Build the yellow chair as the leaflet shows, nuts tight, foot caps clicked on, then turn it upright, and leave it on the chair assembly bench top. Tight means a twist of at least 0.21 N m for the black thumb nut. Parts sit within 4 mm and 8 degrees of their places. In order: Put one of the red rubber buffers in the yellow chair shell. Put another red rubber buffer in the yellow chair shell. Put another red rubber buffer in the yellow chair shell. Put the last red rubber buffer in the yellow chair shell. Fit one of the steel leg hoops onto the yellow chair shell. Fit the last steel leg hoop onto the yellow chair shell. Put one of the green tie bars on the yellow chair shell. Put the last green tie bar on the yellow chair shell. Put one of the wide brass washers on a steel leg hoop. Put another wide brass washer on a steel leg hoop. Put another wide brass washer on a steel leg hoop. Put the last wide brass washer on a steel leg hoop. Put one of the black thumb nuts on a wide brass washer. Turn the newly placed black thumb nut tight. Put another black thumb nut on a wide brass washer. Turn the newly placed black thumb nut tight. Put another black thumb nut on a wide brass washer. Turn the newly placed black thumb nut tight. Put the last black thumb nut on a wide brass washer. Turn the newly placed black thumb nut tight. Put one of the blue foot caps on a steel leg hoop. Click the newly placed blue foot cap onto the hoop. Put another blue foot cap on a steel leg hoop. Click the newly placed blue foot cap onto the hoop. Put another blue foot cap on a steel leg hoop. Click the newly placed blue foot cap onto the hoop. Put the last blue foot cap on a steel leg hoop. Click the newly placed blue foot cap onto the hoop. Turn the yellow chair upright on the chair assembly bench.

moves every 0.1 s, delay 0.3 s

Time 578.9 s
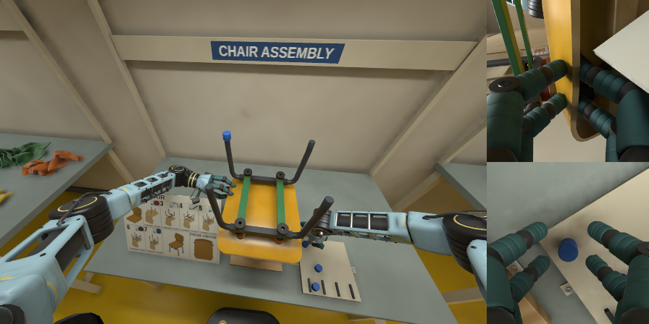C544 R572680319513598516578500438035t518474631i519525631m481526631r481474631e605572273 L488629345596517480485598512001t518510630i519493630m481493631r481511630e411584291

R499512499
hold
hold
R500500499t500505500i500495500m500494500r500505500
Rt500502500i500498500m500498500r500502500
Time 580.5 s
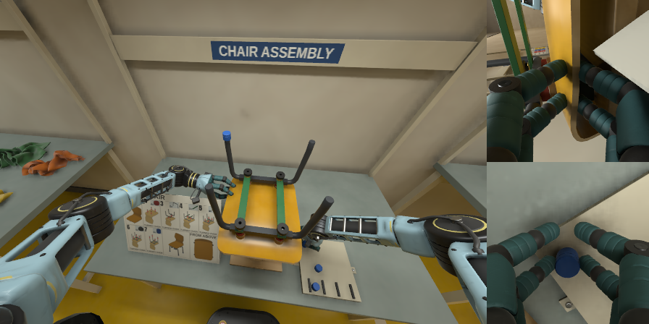C544 R571688319513598516578500438007t518487629i519511629m481517630r481481630e601577274 L488629345596517480485598512001t518510630i519493630m481493631r481511630e411584291

Rt500493503i500510504m500496499r500504499
hold
Rt500495502i500509504m500497500r500504500
Rm500496500r500505500
Rr500506500
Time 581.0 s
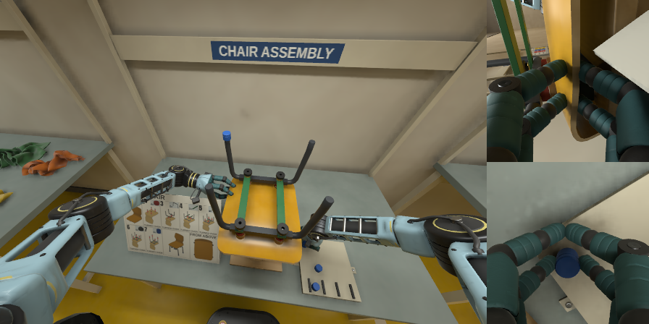C544 R571688319513598516578500438000t518491628i519505627m481517631r481482631e601577274 L488629345596517480485598512001t518510630i519493630m481493631r481511630e411584291

Rm500494499r500507499
R500494499r500508499
R501484499m500493498r500508498
R501471499m500492498r500509497
R501458499
R502447499m500491497r500509497e520469492
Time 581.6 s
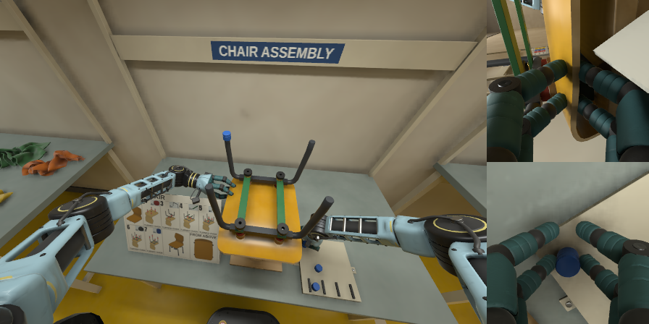C544 R571688319513598516578500438014t518485631i519515631m481519632r481481633e601577274 L488629345596517480485598512001t518510630i519493630m481493631r481511630e411584291

R504438499m500490497r500510497e522465489
R507432499m500489496r500510496e523463485
R508428499m500488496e523465480
R509425499r500511496e522466477
R509424499m500488496e519468477
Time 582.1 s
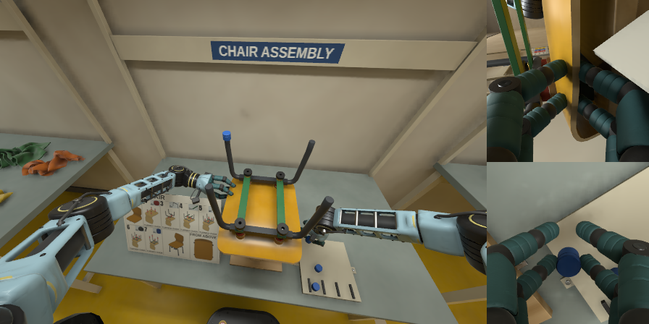C544 R572671319513598517578500438014t518485631i519515631m481519632r481482632e608567271 L488629345596517480485598512001t518510630i519493630m481493631r481511630e411584291

R509424498m500487495r500512495
R507424498m500486495
R505423497r500513495
R501423495m500486495
R498423493m500485494r500514495
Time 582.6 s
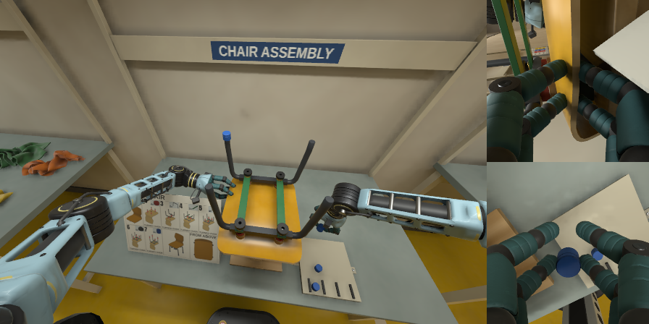C544 R575643319513598517578500438014t518485631i519515631m481518632r481482632e617554261 L488629345596517480485598512001t518510630i519493630m481493631r481511630e411584291

R494424490e503480490
R491424489m500484494r500515495e500477494
R489425488
R488425488m500484494r500516494
R488425488m500483494r500517494
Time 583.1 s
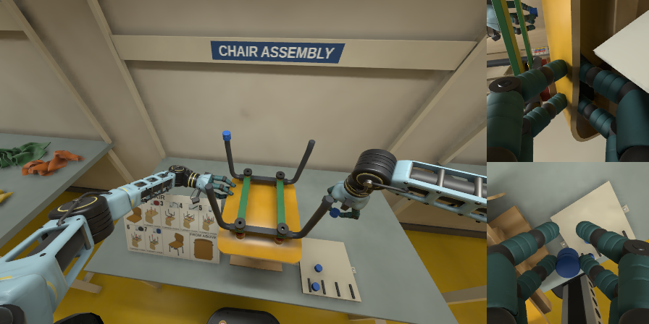C544 R576613317513598517578500438014t518485631i519515631m481518632r481482632e621546253 L487629345596517480485598512001t518510630i519493630m481493631r481511630e411584292

R487425488
R485425488m500482493r500518493e490472507
R477429489e485468513
R465435490r500519493e478464520
R451449492m500481493e470464528
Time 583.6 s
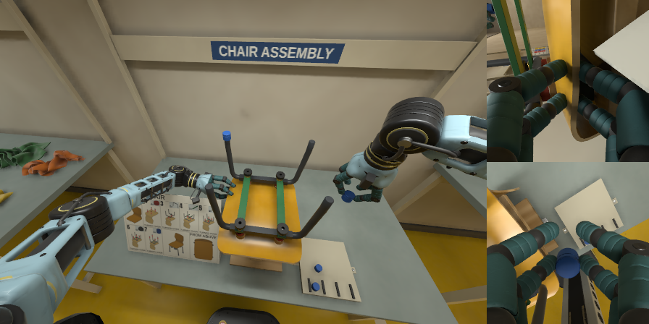C544 R572586314513598517578500438014t518485631i519515631m481517632r481482632e620538252 L488629345596517480485598512001t518510630i519493630m481493631r481511630e411584292

R438465495m500481492r500520492e463466535
R430481498e456469538
R425492500m500480492e451473539
R423499501r500521492e447477538
R423502501m500479492e443481536
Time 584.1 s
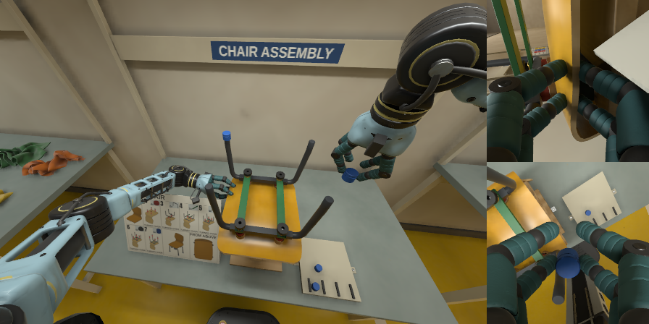C544 R557560310514598516578500438014t518485631i519515631m481517632r481482632e611524260 L487629345596517480485598512001t518510630i519493630m481493631r481511630e411584292

R423503501m500479491r500522491e440484533
R423504501e437487529
R424503501m500478491r500523491
R425504501
R433503501r500523490
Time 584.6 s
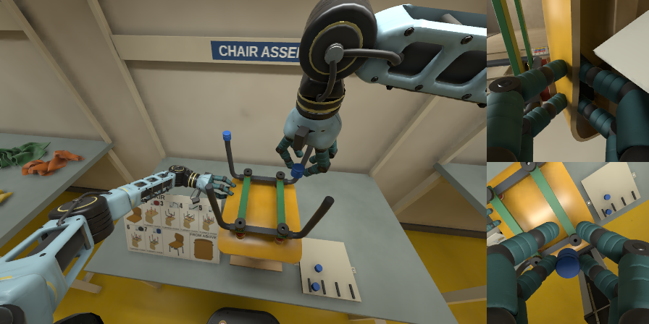C544 R531558312514598516578499438014t518485631i519515631m481517632r481482632e591515274 L488629345596517480485598512001t518510630i519493630m481493631r481511630e411584291

R445503500m500477490r500524490
R462502500
R479501499m500476490
Rr500525489
Rm500476489
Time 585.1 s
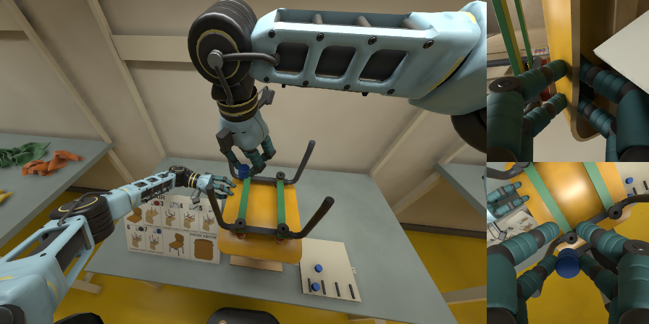C544 R503560313514598515578498438014t518485631i519515631m481517632r481483632e566512282 L488629345596517480485598512001t518510630i519493630m481493631r481511630e411585291

Rm500475489
Rr500526488
R499500498
R492500495m500474489
R484500491m500474488r500526487 Lt501474484i499531480m499534476r499460463
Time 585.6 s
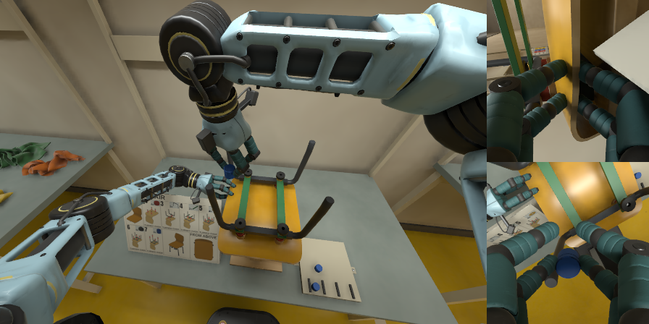C544 R495560313513598516578499438014t518485631i519515631m481517632r481483632e561512283 L488629345596517480485598512001t518510630i519493630m481493631r481511630e411584291

R476501487r500527487
R472501486m500473488
R476503487m500473487
R482503490r500528486
R491505493m500472487
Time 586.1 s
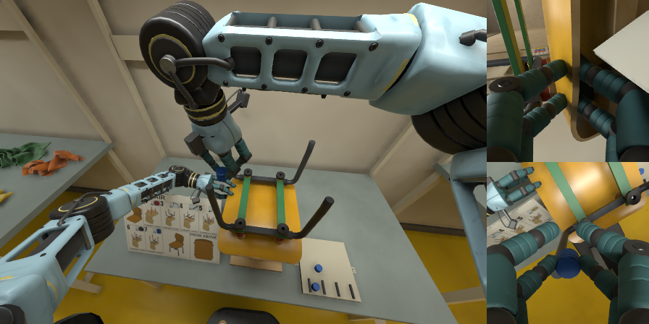C544 R490561311513598516578499438014t518485631i519515631m481517632r481483632e557512283 L488629345596517480485598512001t519510630i519493630m481493631r481511630e411584291

R496505496m500472486
R499506498
R500506498m500471486r500529485
R501507498
R501508498m500471485
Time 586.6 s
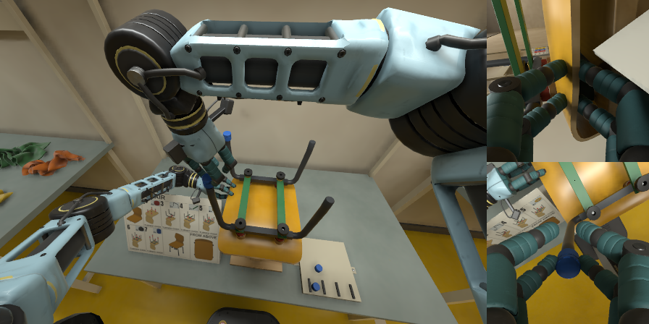C544 R484562309513598516578499438014t518485631i519515631m481517632r481483632e551513283 L488629345596517480485598512001t519510630i519493630m481493631r481511630e411584292

R501510498m500470485
R501511498r500530485
R501509499r500530484
Rm500470484
Rm500469484
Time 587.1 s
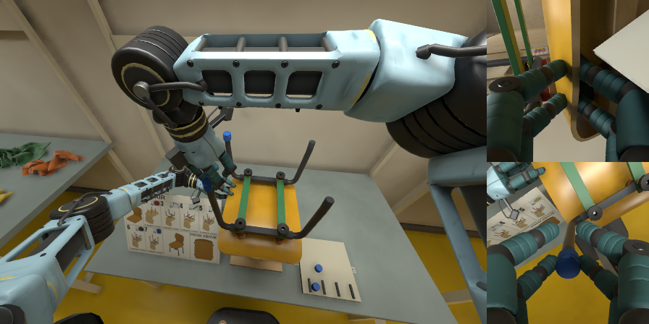C544 R483565308513598516578500438014t518485631i519515631m481517632r481483632e551514284 L488629345596517480485598512001t519510630i519493630m481493631r481511630e411584291

Rr500531484
hold
Rm500468483r500531483
Rt500490500i500510500m500478487r500521487
Rm500479487r500520487
Rm500480488r500518488
Rm500482489r500517490
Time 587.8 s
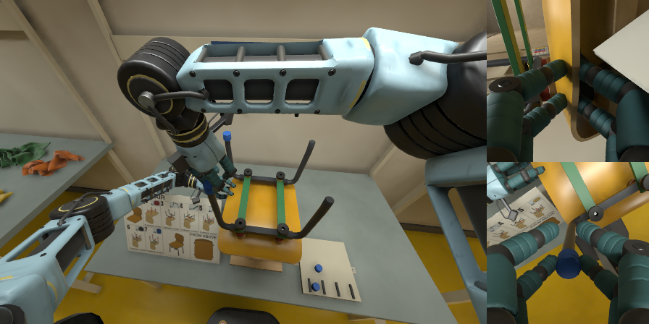C544 R483568309513598516578500438015t518484631i519515631m481517632r481483631e551514284 L488629345596517480485598512001t519510630i519493630m481493631r481511630e411585292

R501499498m500483491r500516492
Rm500484492r500514493
Rm500485493r500513494
Rm500486494r500512495
Rm500488495r500511496
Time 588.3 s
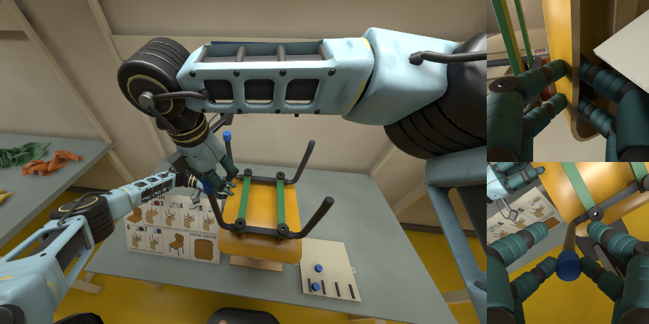C544 R483568309513598516578500438033t518475631i519525631m481518628r481483628e551514284 L488629345596517480485598512001t519510630i519493630m481493631r481511630e411584291

Rm500489496r500510497
Rm500490497r500508498
Rm500492498r500507499
Rm500493499r500506499
Rm500494499r500505499
R501496498m500495500r500504500
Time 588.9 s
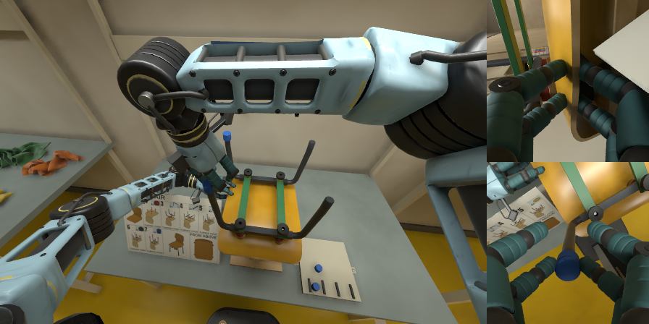C544 R483568308513598516578500438034t518475631i519525631m481518628r481482628e551514284 L488629345596517480485598512001t519510630i519493630m481493631r481511630e411584291

R501488498m500497500r500503500
R502482497m500498500r500502500
R504480495m500499500r500501500
R508483492m500500501r500499500
R512489489m500501500r500499500
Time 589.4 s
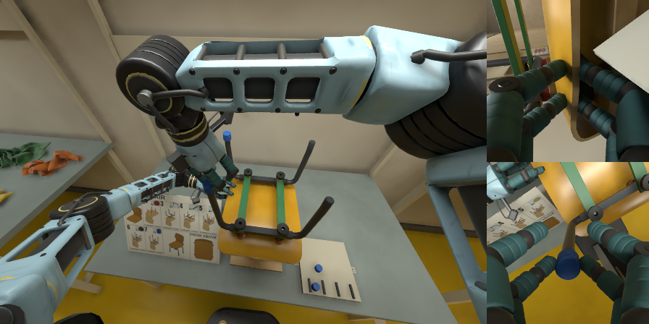C544 R483567308513598516578500438034t518475631i519525631m481518630r481481630e551514284 L488629345596517480485598512001t519510630i519493630m481493631r481511630e411585291

R514497488m500502500r500498500
R512503490m500503500r500497500
R509509492m500504501r500496501
R505512495m500504501
R503514497
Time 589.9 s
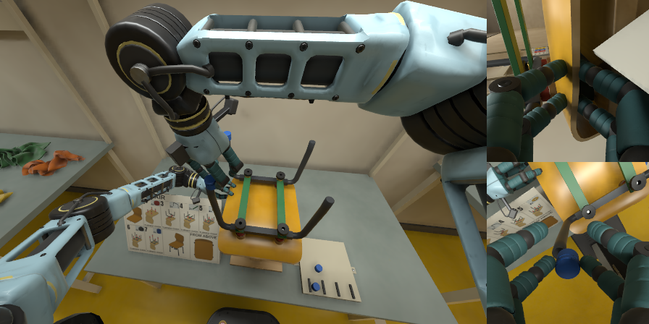C544 R486561306513598516578500438034t518475631i519525631m481520631r481480630e554512283 L488629345596517480485598512001t519510630i519493630m481493631r481511630e411585291

R501514498m500502500
R501512498r500499500
hold
hold
Rr500498501
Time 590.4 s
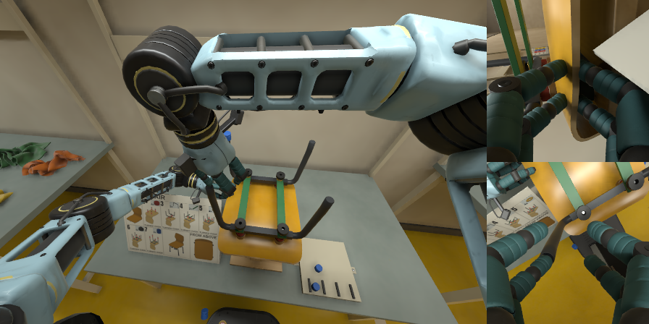C544 R488565304513598516578500438034t518475631i519525631m481524631r481476631e556513283 L488629345596517480485598512001t519510630i519493630m481493631r481511630e411585291

Rr500498502
Rr500497502
hold
Rr500497503
Rr500496503
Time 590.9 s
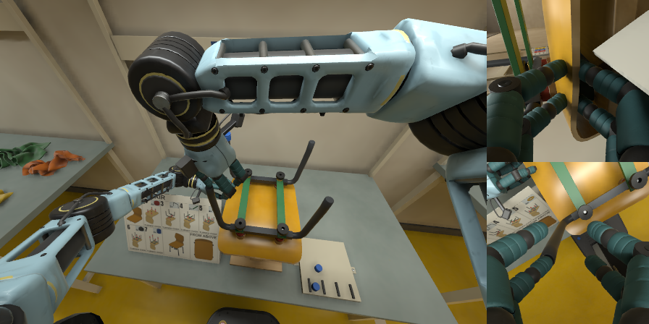C544 R488566305512598516578501437034t518475631i519525631m481525631r481476630e557513284 L488629345596517480485598512001t519510630i519493630m481493631r481511630e411585292

R501503499
R501498499r500496503
R501493499
R501488499r500495503
R499486500
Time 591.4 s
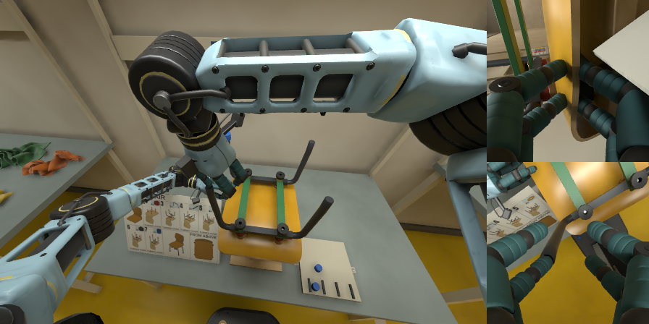C544 R488566305511598516578501437034t518475631i519525631m481525631r481476630e557513284 L488629345596517480485598512001t519510630i519493630m481493631r481511630e411585292

R496487502r500501499
R491491505r500503498 Lt499474484
R488495509
R488501509
R491509506
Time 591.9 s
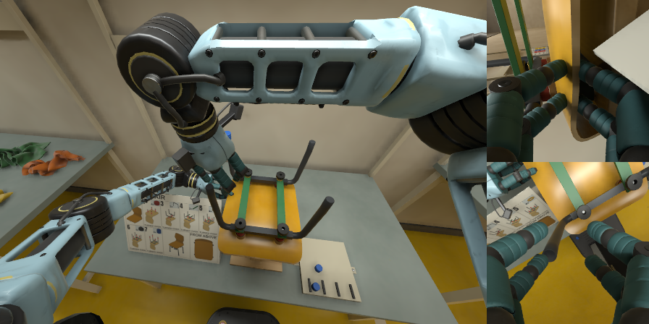C544 R488563305513598516578500438034t518475631i519525631m481525631r481472633e556512283 L488629345596517480485598512001t519510630i519493630m481493631r481511630e411584291

R496515502
R499519500e499504502
R501517499
hold
hold
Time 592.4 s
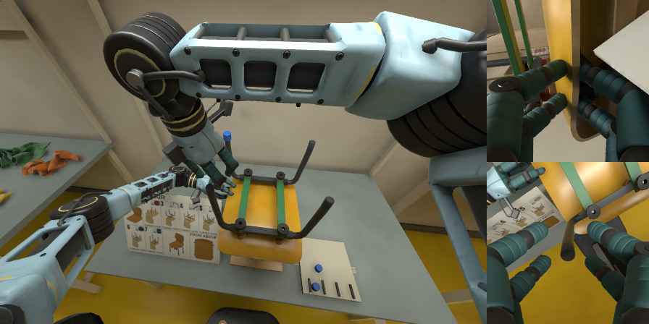C544 R483563308513598516578499438034t518475631i519525631m481525631r481475631e551513283 L488629345596517480485598512001t518510630i519493630m481493631r481511630e411584291

hold
Rt500510500i500494500m500495500r500506500
hold
Rt500505500i500494500m500495500r500506500
Rt500503500i500494500m500495500r500506500
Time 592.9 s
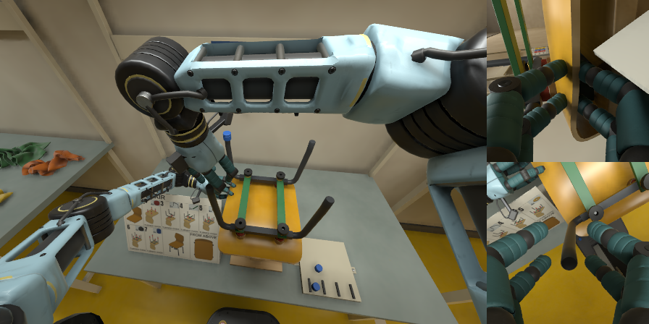C544 R483567308513598516578499438034t518475631i519525631m481525631r481475631e551514284 L488629345596517480485598512001t518510630i519493630m481493631r481511630e411584291

Rm500495500
Rt500503499i500495498m500496498r500505498
Rt500508498i500489496m500489496r500511496
Rt500500501i500499500m500498500r500501500
R501498499t500498501i500502501m500499501r500499501
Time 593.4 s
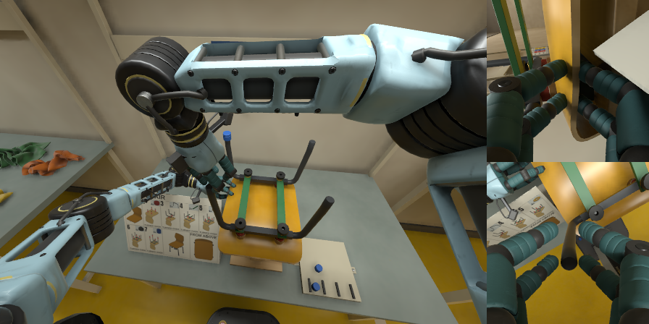C544 R483568308513598516578500438016t518484631i519517631m481518631r481483631e551514284 L488629345596517480485598512001t518510630i519493630m481493631r481511630e411584291

R501495499t500496501r500498501
R501494499
R501494498m500498500
Rm500499500
hold
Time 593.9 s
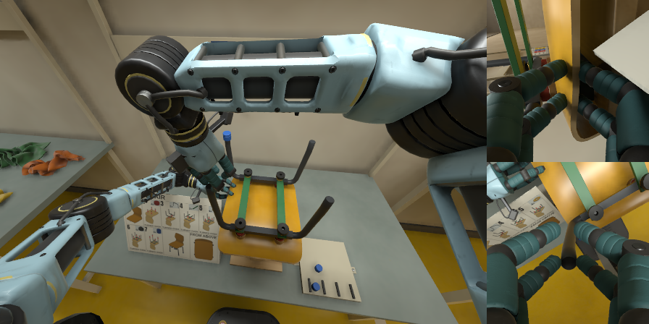C544 R483567308513598516578500438011t518486631i519513630m481516631r481485631e551514284 L488629345596517480485598512001t518510630i519493630m481493631r481511630e411584292

hold
hold
hold
hold
R502500498
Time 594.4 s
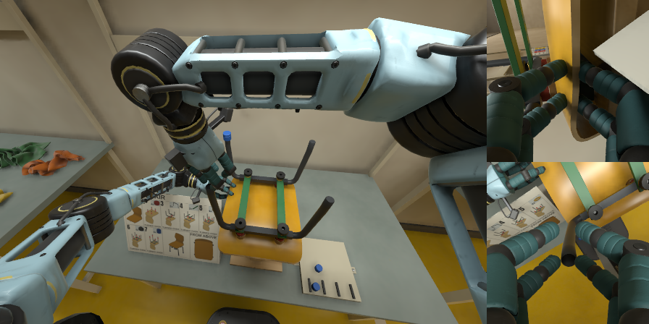C544 R483566308513598516578500438013t518485631i519514631m481515631r481485631e551513283 L488629345596517480485598512001t518510630i519493630m481493631r481511630e411584291

hold
hold
hold
hold
hold
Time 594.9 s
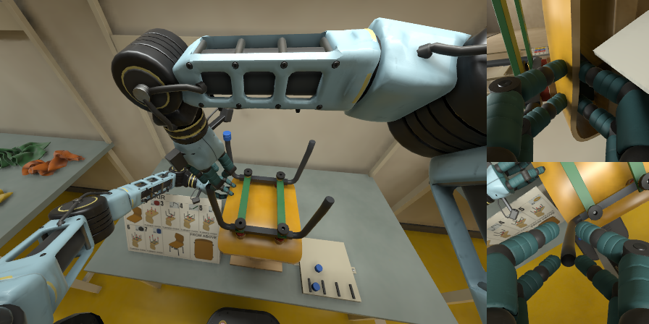C544 R483566308513598516578500438013t518485631i519514631m481515631r481485631e551513283 L488629345596517480485598512001t518510630i519493630m481493631r481511630e411584291

hold
hold
hold
hold
hold
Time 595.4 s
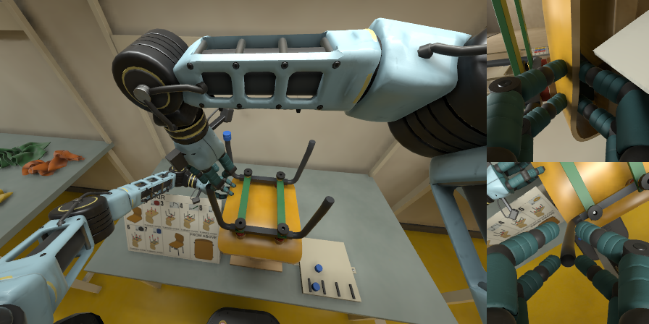C544 R483566308513598516578500438013t518485631i519514631m481515631r481485631e551513283 L488629345596517480485598512001t518510630i519493630m481493631r481511630e411584291

Rt500491500i500510500m500510500r500491500
Rt500489500i500511500m500511500r500490500
hold
hold
Rt500499500
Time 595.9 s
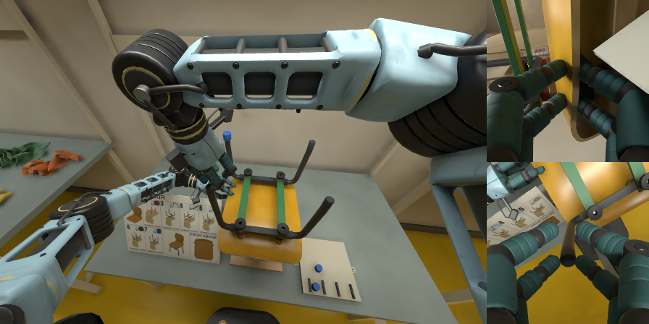C544 R483566308513598516578500438014t518485631i519515631m481515631r481484631e551513283 L488629345596517480485598512001t518510630i519493630m481493631r481511630e411584291

hold
hold
hold
hold
hold
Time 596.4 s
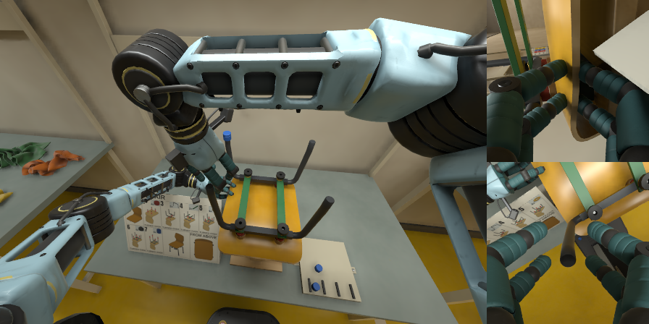C544 R483566308513598516578500438035t518474631i519525631m481525631r481475631e551513283 L488629345596517480485598512001t518510630i519493630m481493631r481511630e411584291

R502490499
R507480499
R523476499
R542479499
R559487500
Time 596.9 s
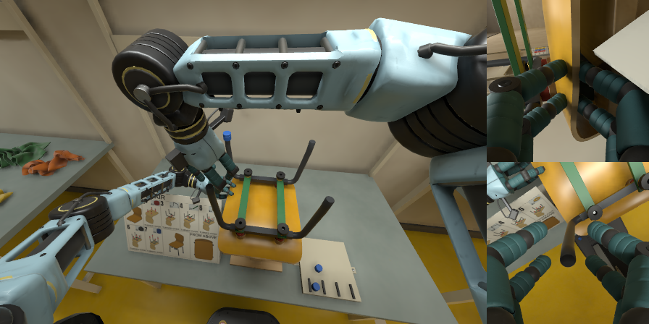C544 R483565308513598516578500438035t518474631i519525631m481526631r481475631e551513283 L488629345596517480485598512001t518510630i519493630m481493631r481511630e411584291

R570492500
R575497500
R576498500
R577499500
R577499500
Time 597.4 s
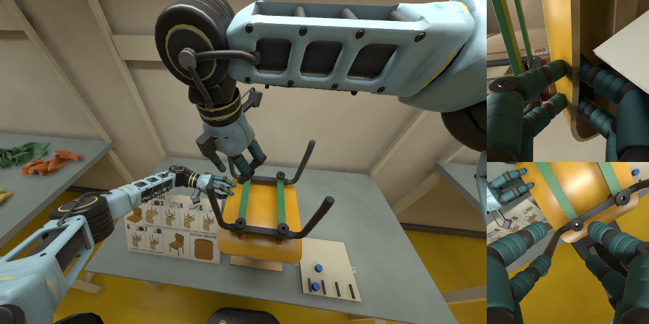C544 R499558308512598516578500438035t518474631i519525631m481526631r481475631e566511281 L488629345596517480485598512001t518510630i519493630m481493631r481511630e411584292

R577500499e562516472
R577500499e558518468
R577500499e554521465
R577500499e549524463
R576504500
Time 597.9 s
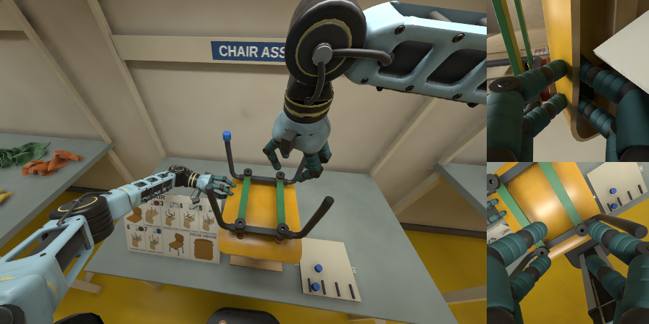C544 R528558309512598517578501438035t518474631i519525631m481526631r481475631e593516274 L488629345596517480485598512001t518510630i519493630m481493631r481511630e411584291

R574511500500500499500
R568524499
R561538498
R547553497
R535563496
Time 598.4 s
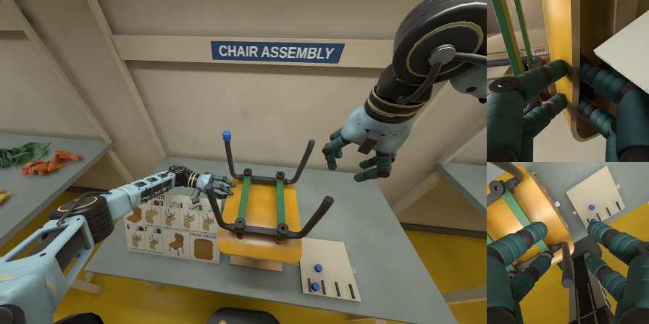C544 R555558309512598516578501438035t518474631i519525631m481526631r481475631e612525259 L488629345596517480485598512001t518510630i519493630m481493631r481511630e411584292

R524569496
R517572496
R514573495e507522485
R513574495
R511574494
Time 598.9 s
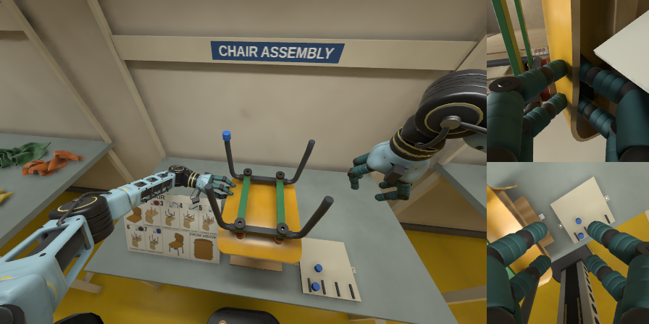C544 R576578309512598516578500438035t518474631i519525631m481526631r481475631e622539246 L487629345596517480485598512001t518510630i519493630m481493631r481511630e411584292

R509574492
R506574490
R503574487
R499573484
R496572481e498513510
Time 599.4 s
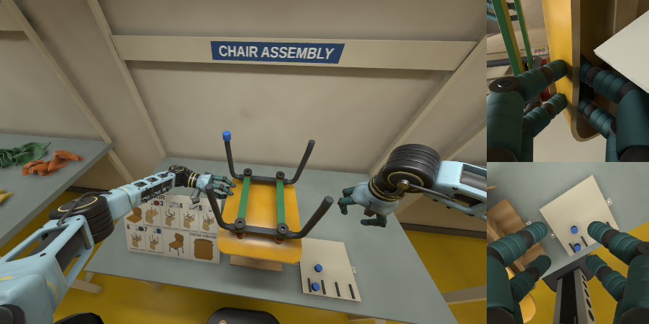C544 R581605308513598516578500438035t518474631i519525631m481526631r481475631e625548241 L487629345596517480485598512001t518510630i519493630m481493631r481511630e411584292

R494572479e496512515
R493572478e494517518
R493572480e492522521
R494573482e490526523
R495572486
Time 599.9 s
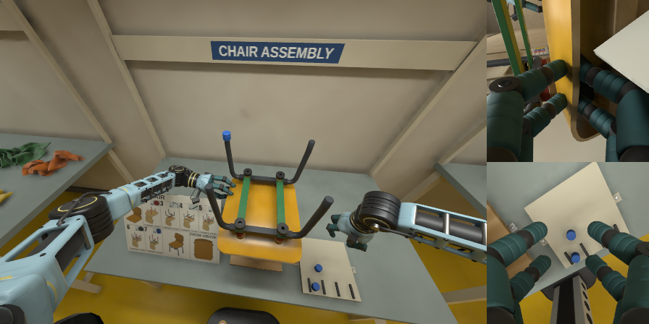C544 R581634303513598516578500438035t518474631i519525631m481526631r481475631e624554243 L487629345596517480485598512001t518510630i519493630m481493631r481511630e411584292

R496569490
R497558493
R498545496
R499528497
hold
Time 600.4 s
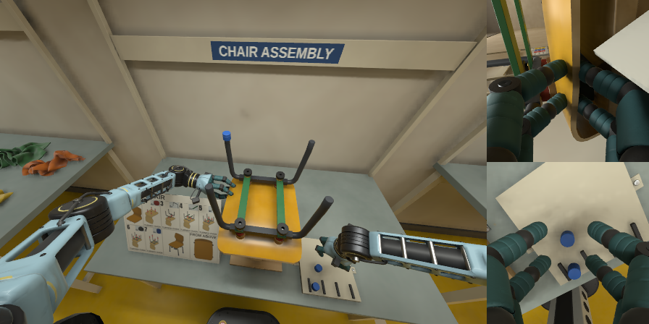C544 R579663296513598516578499438035t518474631i519525631m481526631r481475631e620564252 L487629345596517480485598512001t518510630i519493630m481493631r481511630e411584292

hold
hold
hold
hold
hold
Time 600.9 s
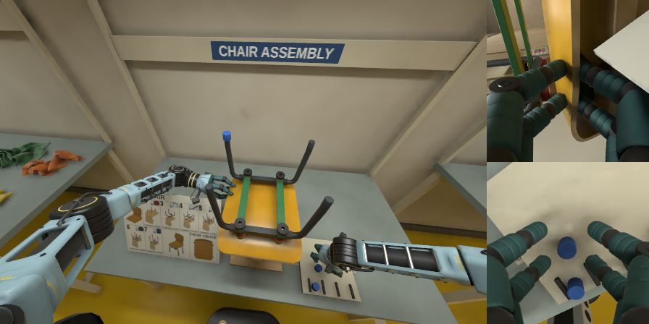C544 R579678295513598516578500438035t518474631i519525631m481526631r481475631e617570256 L487629345596517480485598512001t518510630i519493630m481493631r481511630e411584292

R500500500
R499500500
hold
hold
R500499499
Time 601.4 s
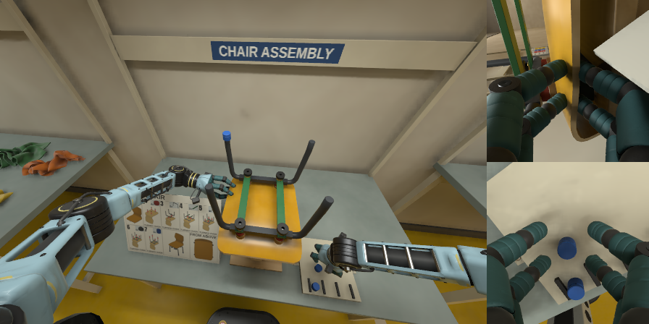C544 R579678295513598516578500438035t518474631i519525631m481526631r481475631e617570256 L488629345596517480485598512001t518510630i519493630m481493631r481511630e411584292

hold
hold
hold
hold
hold
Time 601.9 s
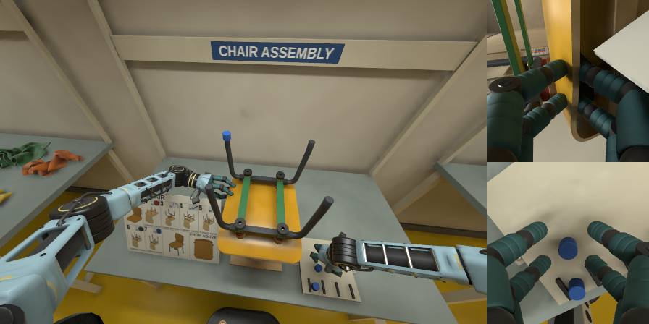C544 R578678295513598516578500438035t518474631i519525631m481526631r481475631e617570257 L488629345596517480485598512001t518510630i519493630m481493631r481511630e411584292

hold
hold
hold
hold
hold
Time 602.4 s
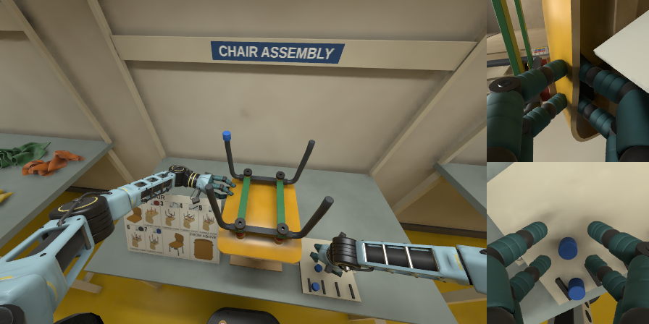C544 R578678295513598516578500438035t518474631i519525631m481526631r481475631e617570257 L488629345596517480485598512001t518510630i519493630m481493631r481511630e411584292

hold
hold
R500508499
R499515499
R499521499
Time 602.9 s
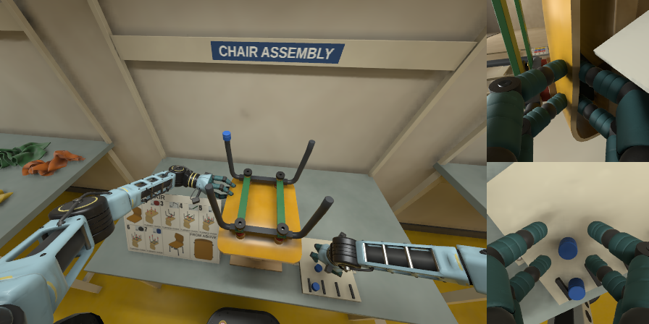C544 R578678295513598516578500438035t518474631i519525631m481526631r481475631e617570257 L488629345596517480485598512001t518510630i519493630m481493631r481511630e411584292

R499521499
R500520499
R500517499
R500512498
hold
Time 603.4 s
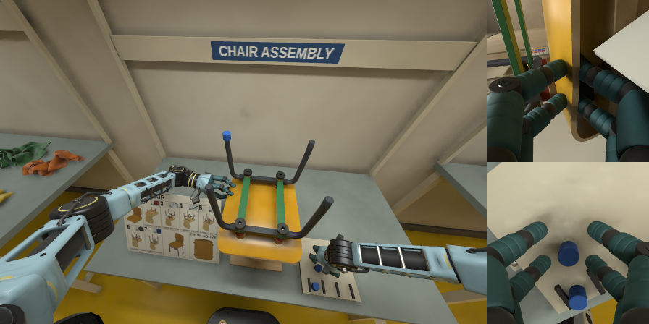C544 R578683295513598516578500438035t518474631i519525631m481526631r481475631e615573258 L488629345596517480485598512001t518510630i519493630m481493631r481511630e411584292

hold
Rt500506500i500495500m500494500r500506500
Rt500502500i500499500m500497500r500502500
Rt500506498i500491498m500490497r500510497
Rt500505500i500496500m500495500r500505500
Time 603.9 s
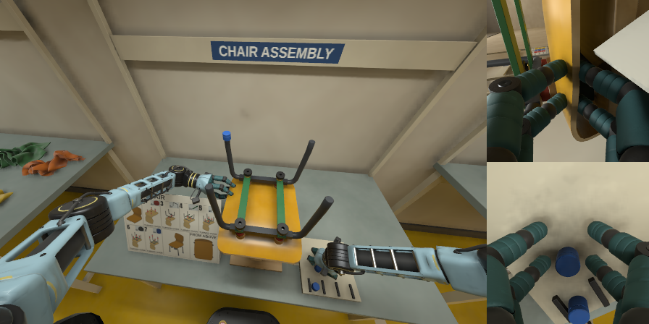C544 R578688295513598516578500438035t518474631i519525631m481526631r481475631e613576260 L488629345596517480485598512001t518510630i519493630m481493631r481511630e411584292

Rm500496500
Rt500503501i500498501m500502501r500498501
Rt500503500i500497501r500498500
Rt500501499i500499500m500497499r500503499
Rt500507497i500491496m500487496r500513496
